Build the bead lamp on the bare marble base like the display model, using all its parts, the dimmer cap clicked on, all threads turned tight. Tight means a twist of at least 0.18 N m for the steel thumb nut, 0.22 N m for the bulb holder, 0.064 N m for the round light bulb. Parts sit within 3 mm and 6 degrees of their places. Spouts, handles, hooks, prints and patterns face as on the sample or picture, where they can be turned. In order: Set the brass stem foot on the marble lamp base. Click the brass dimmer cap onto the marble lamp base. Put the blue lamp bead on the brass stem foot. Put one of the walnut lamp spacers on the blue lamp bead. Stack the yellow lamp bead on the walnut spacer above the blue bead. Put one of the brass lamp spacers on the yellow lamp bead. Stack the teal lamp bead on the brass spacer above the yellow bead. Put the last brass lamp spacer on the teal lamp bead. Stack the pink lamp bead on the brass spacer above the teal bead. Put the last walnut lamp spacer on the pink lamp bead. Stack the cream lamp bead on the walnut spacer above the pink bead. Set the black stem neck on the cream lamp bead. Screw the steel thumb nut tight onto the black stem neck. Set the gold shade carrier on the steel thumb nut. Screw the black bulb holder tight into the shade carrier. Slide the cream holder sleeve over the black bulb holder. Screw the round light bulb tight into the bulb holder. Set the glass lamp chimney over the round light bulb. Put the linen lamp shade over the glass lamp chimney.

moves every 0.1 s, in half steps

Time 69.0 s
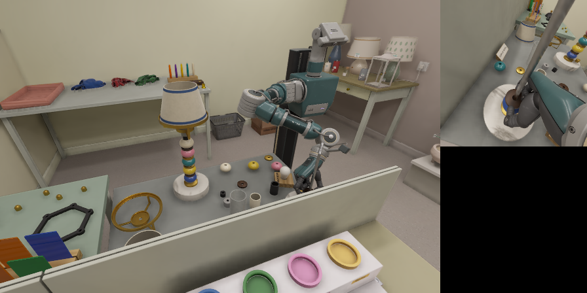C531 R582643399514591460404502472025t517520607i516575607m506545563r490543556l478542551e532577464

hold
Rt500508498i501492498
Rt500510497i501491497
Rt500511497i501489497
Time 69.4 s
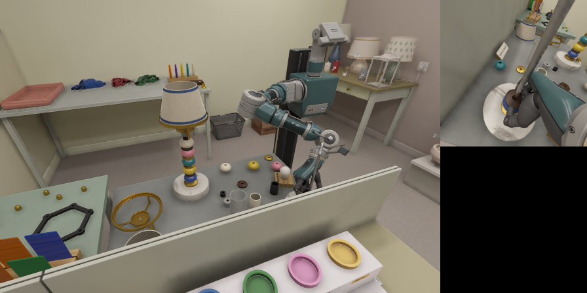C531 R582644399514591460404502472025t517520606i516575607m506545563r490543556l478542551e532578464

Rt501513497i502488496
Rt501514496i502486495
R499498503t501516495i502485494
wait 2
Rt501512497i502489497
Rt501507498i501493498
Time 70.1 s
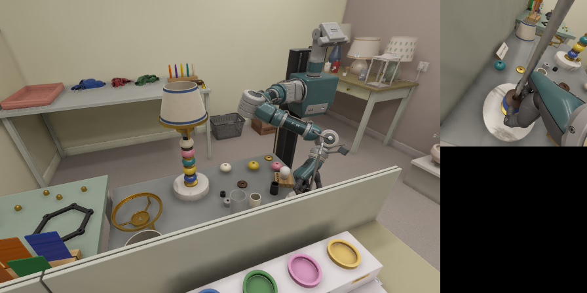C531 R582644399514591460404502472025t517520607i516575607m506545563r490543556l478542551e532578464

Rt500506499i500494501
Rt502502507i499501510m500500501
Rt501491515i498520516m500499505r500499502l500500501
Rt498477516i497528513m500498508r500499504l501498502
